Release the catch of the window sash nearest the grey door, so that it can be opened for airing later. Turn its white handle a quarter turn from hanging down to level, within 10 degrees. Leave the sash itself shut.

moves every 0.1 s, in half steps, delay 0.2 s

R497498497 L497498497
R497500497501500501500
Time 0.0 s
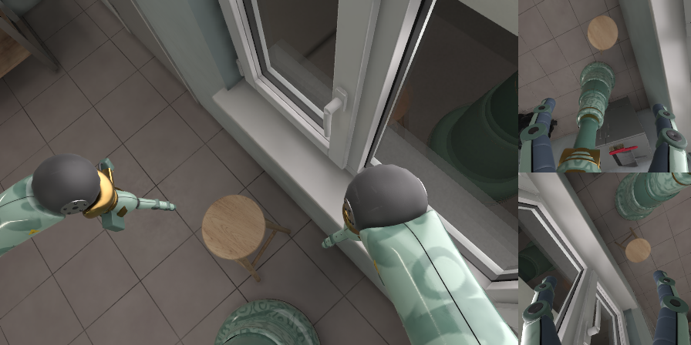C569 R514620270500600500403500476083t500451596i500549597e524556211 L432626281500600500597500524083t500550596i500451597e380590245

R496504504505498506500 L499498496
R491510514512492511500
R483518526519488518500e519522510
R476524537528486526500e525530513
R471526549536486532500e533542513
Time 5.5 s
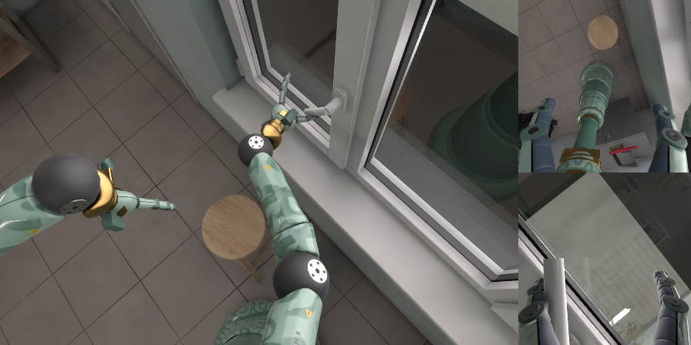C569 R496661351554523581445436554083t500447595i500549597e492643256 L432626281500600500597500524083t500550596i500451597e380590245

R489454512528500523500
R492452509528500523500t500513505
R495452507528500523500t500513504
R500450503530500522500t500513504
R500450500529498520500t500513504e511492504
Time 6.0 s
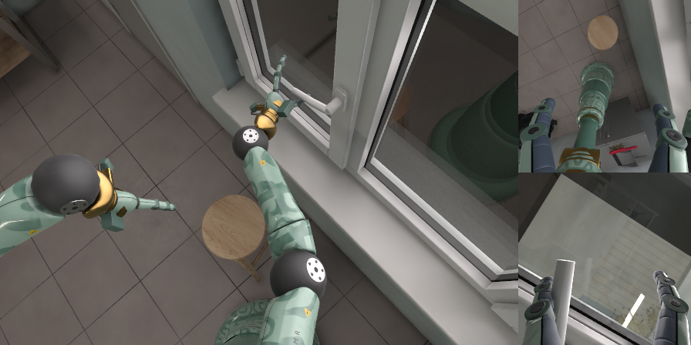C569 R493650354550513586462414535083t500450596i500549597e491642256 L432626281500600500597500524083t500550596i500451597e380590245

R501458499523498517500
R503466497516500512500
R503476497510500505500
Rt500510503
R501488499503500500500
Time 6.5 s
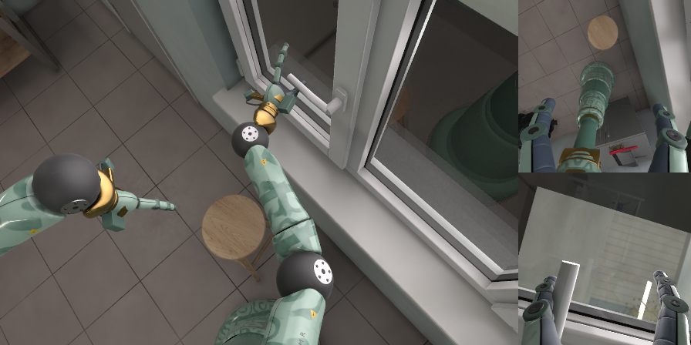C569 R493643353548506587475405520083t500451597i500549597e494642256 L432626281500600500597500524083t500550596i500451597e380590245

hold
R500490500
R500502500
R500514500t500510504
R501526499t500507503
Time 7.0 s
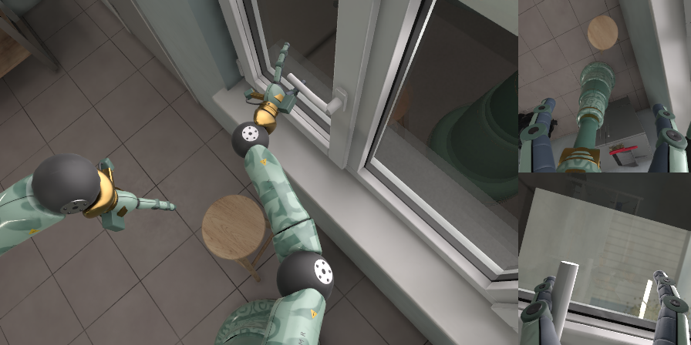C569 R494644354548505587475405519083t500454597i500549597e494642256 L432626281500600500597500524083t500550596i500451597e380590245

R499532496t500500501
R498530494t500492497
R496524493t500491497
R491518487t500493497
R483514481t500496498
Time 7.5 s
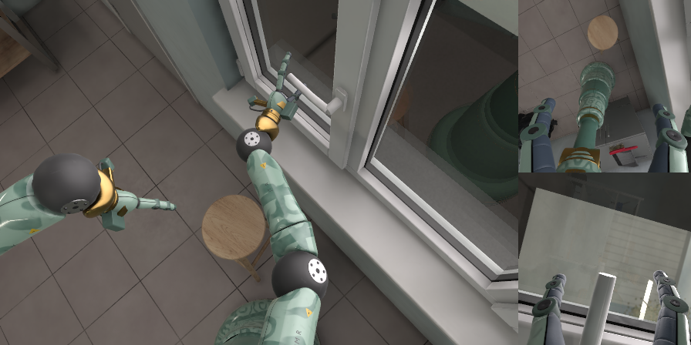C569 R494652354548505587475405519083t500454598i500549597e492644255 L432626281500600500597500524083t500550596i500451597e380590245

R468506470
R454502458
R446498449
R441496445
R445496450
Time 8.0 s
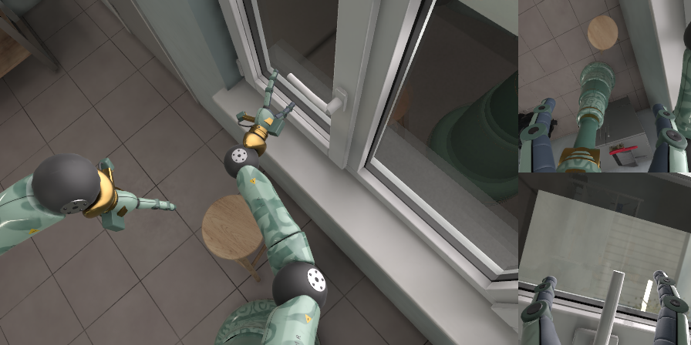C569 R484654345548505587475405519083t500450596i500549597e491650250 L432626281500600500597500524083t500550596i500451597e380590245

R457498461e492512491
R474498477
hold
hold
hold
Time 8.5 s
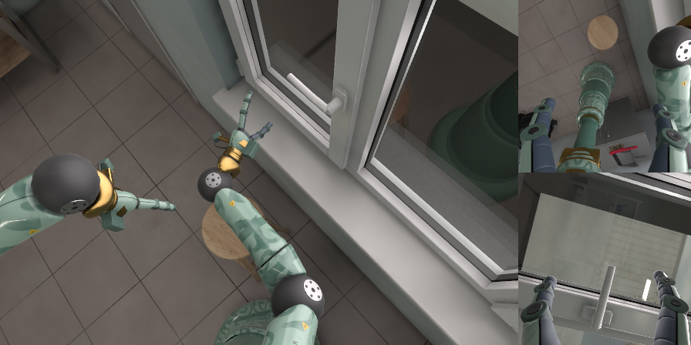C569 R475654338548505587475405519083t500450596i500549597e490653247 L432626281500600500597500524083t500550596i500451597e380590245

hold
R499496496
R498494494
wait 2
R499498496
hold
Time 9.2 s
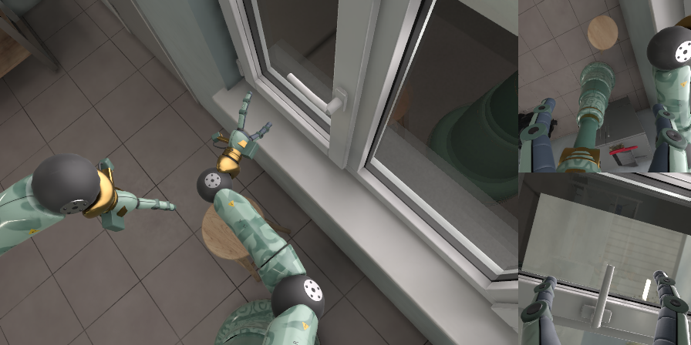C569 R475654337548505587475405519083t500450596i500549597e490653247 L432626281500600500597500524083t500550596i500451597e380590245

hold
hold
hold
hold
hold
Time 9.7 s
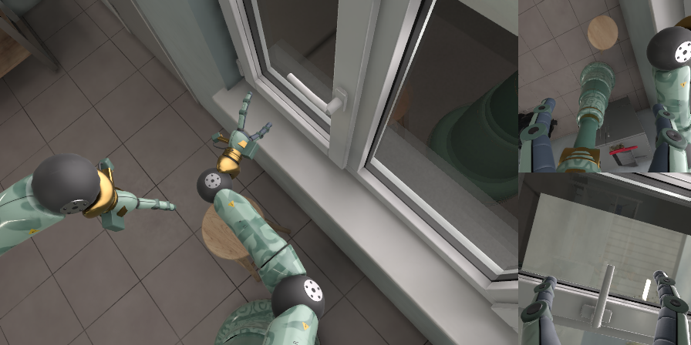C569 R475654337548505587475405519083t500450596i500549597e490653247 L432626281500600500597500524083t500550596i500451597e380590245

hold
hold
hold
hold
hold
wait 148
done
